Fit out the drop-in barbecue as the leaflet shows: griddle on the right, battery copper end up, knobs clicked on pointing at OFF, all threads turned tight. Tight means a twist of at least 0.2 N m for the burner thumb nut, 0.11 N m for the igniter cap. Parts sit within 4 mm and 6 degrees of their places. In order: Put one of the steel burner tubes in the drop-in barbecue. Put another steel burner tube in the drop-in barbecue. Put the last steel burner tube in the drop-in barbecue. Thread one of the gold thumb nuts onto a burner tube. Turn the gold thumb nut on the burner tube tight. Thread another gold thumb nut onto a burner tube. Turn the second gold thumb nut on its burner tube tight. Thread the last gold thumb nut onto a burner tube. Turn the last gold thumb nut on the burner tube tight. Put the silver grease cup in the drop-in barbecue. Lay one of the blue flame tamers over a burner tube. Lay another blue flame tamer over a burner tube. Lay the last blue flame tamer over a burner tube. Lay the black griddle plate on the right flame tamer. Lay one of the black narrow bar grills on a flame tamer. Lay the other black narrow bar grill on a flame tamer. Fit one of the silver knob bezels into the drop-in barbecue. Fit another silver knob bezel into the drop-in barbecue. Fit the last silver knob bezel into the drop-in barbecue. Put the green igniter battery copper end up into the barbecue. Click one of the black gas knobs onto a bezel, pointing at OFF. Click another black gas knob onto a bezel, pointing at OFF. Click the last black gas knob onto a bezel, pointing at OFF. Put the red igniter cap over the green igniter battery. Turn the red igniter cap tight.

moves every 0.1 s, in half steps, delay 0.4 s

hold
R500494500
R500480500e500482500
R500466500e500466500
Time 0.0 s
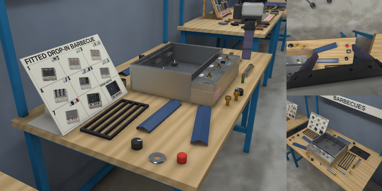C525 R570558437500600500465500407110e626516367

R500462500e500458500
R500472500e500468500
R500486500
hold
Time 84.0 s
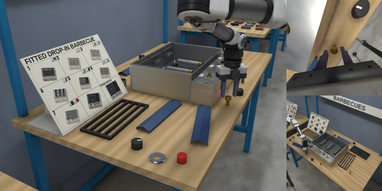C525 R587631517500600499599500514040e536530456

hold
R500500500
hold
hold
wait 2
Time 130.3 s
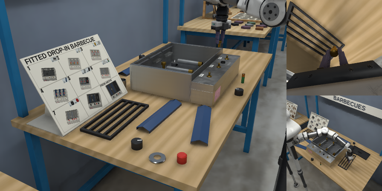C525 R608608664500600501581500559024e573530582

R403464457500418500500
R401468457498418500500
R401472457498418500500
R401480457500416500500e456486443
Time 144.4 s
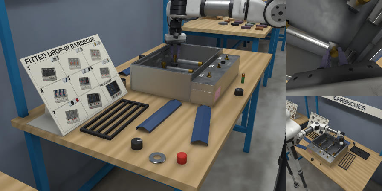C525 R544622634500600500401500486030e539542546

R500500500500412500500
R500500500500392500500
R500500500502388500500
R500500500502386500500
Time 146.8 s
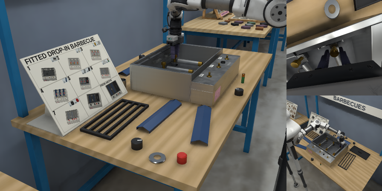C525 R544622634500600500542500591031e541532549

R500498500500394500500
R500500500500432500500
R500500500500474500500
hold
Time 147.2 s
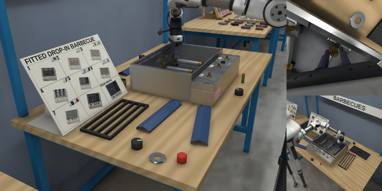C525 R544622634500600500462500593031e542529550

R500500500500500500469
hold
R500500500
hold
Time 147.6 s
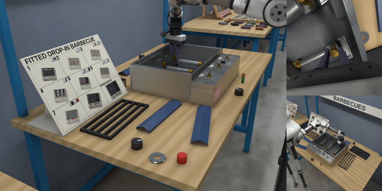C525 R544622634500600500428500570031e543528551

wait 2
R500500498500508500500
R500500498500546500500
R500500498500588500500
R500500500500610500500
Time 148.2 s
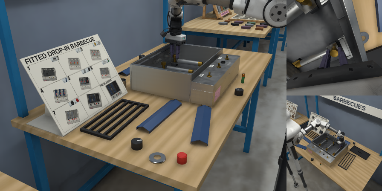C525 R544622635500600500428500570023e543528551

R500500500500614500500
R500500500500612500500
R500500500500612500500
R500500500500614500500
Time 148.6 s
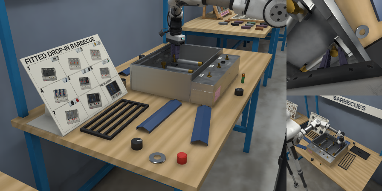C525 R544622634500600500463500593023e542530550

R500500500500614500500
R500500500500614500500
R500500500500614500500
R500500500500614500500
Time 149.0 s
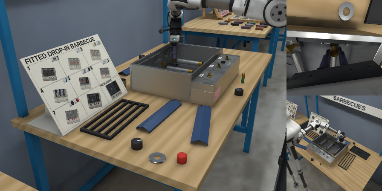C525 R544622634500600500543500590023e541533549

R500500500500614500500
R502500500500614500500
R502500500500614500500
R502500500500614500500
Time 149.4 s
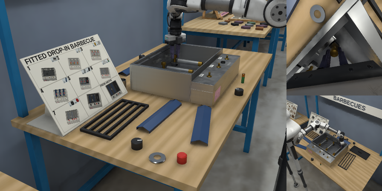C525 R544622634500600500596500529023e540536548

R502500500500614500500
R502500500500612500500
R502498500500612500500
R502498500500614500500
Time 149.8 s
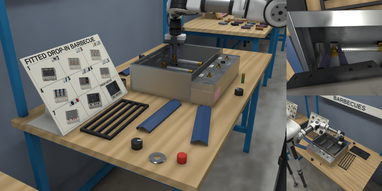C525 R544622634500600500586500450023e539538547

R504498500500614500500
R504498500500614500500
R504498500500614500500
R502498500500614500500
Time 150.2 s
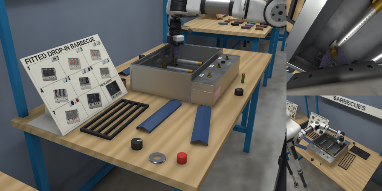C525 R543622634500600500522500403023e539540547

R502498498500614500500
R502498498500614500500
R502498498500606500500
R502498498500568500500
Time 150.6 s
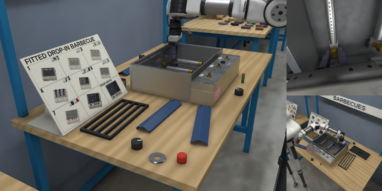C525 R543622635500600500443500418023e539541547

R502498498500526500500
hold
R502498498500500500500
R502498498500500500510
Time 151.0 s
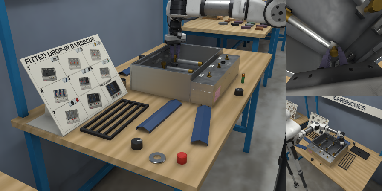C525 R544622635500600500402500480023e539542546

R502498498500500500508
hold
hold
R500500500500492500500
R500502500500454500500
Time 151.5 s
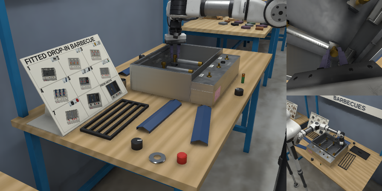C525 R544622635500600500401500486025e539542546

R500500500500412500500
R500500500500390500500
R500500500500386500500
R500500500500386500500
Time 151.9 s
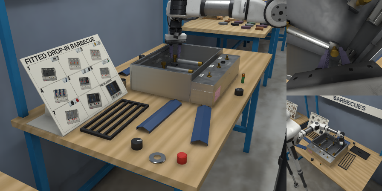C525 R544621634500600500402500480031e539542546

R500500500500386500500
R500500500500386500500
R500500500500388500500
R500500500502388500500
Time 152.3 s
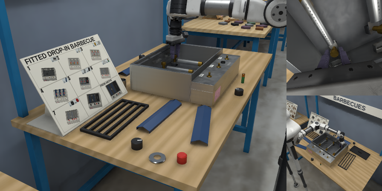C525 R544622634500600500444500417031e539541547

R500500500502386500500
R500500500500386500500e502488502
R500500500500386500500
R500500500500386500500
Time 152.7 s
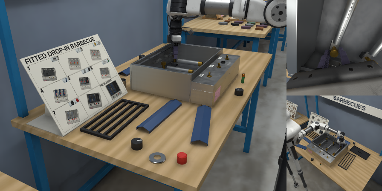C525 R544622634500600500523500403031e539540547

R500500500500386500500
R500498502500388500500
R500498500500388500500
R500500500500386500500
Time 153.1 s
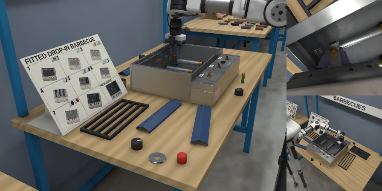C525 R544622634500600500587500451031e540538547

R500502500500386500500
R500500500500386500500e504484504
R500498500500386500500
R500498500500388500500
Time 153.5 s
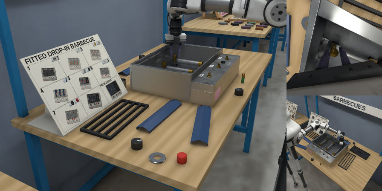C525 R544621634500600500595500531031e540536548

R500500500500388500500
R500500500500386500500
R500500500500386500500
R500500500500386500500
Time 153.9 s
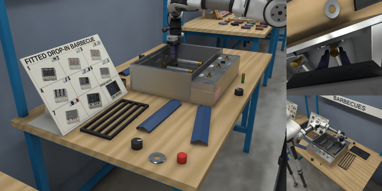C525 R544621634500600500542500591031e541533549

R500500500500394500500
R500500500500432500500
hold
hold
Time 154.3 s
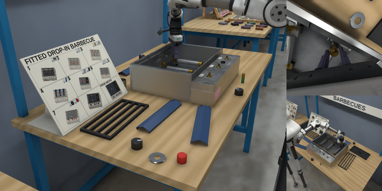C525 R544622634500600500462500592031e542530550

R500500500500500500469
hold
hold
hold
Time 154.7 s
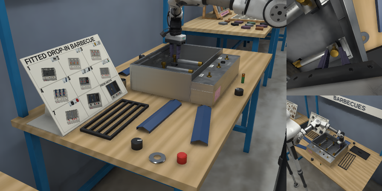C525 R544622634500600500428500570031e542529550

R502500500
hold
R502500500500508500500
R502500500500546500500
